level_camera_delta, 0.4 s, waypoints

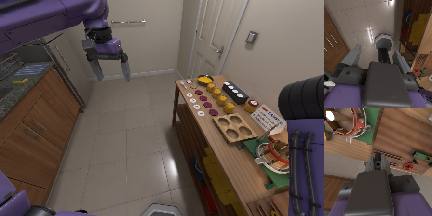R 592 447 94, 0 100 0, 65 0 -76, 21. L -178 225 385, 0 100 0, 99 0 -11, 94. Base. Camera 707, 0 71 70, 100 0 0

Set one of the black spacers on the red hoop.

R501461628500437500479 L501499500 B500500500
